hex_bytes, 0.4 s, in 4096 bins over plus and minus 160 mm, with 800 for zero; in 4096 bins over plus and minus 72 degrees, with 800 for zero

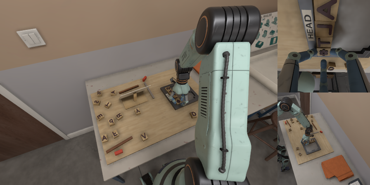R 259 662 442, 12 96 -25, 99 -14 -6, 34, tips 0 -28 146, 24 14 147, -17 10 144. Base. Camera 711, 0 79 62, 100 0 0

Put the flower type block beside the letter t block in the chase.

8038038007F17F2802B4D8007B080584784F80E7D281C800800800800
